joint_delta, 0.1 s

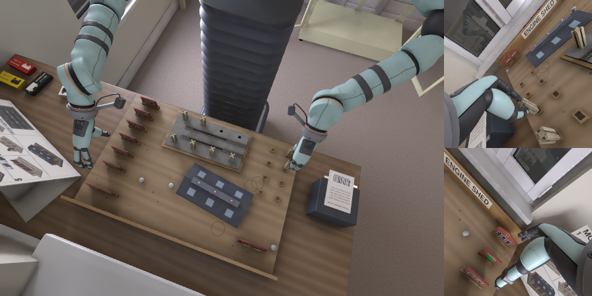R joints 44 22 -21 52 40 -61 34, 633 -246 148, 0 0 -100, 100 0 0, 81, tips 13 -10 103, 18 89 104, 3 90 105. L joints 39 58 -76 94 28 -48 94, 459 283 81, 2 0 -100, -100 0 -2, 3, tips 13 -27 104, 13 -49 106, 5 -37 55. Torso joints 385. Base. Camera 770 132 758, -39 -9 -92, -33 94 4

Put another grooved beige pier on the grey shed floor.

Rt500500500i500500500 L508509508546526451511497t501492498i501508498m500500498 B500500500
